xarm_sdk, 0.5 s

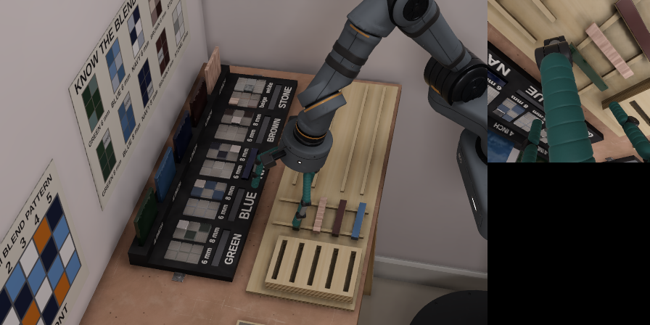R 525 -8 61, 24 -8 -97, -93 28 -26, 128. Base. Camera 562 1156 1309, 3 -71 -70, -100 2 -6
arm.set_servo_cartesian([524.6, -8.3, 61.1, -165.1, -0.4, -106.8])
arm.set_gripper_position(849)
base.move(0.0, 0.0, 0.0)

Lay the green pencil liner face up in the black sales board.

arm.set_servo_cartesian([523.2, -7.3, 41.1, -165.2, -0.3, -107.3])
base.move(0.0, 0.1, 0.0)
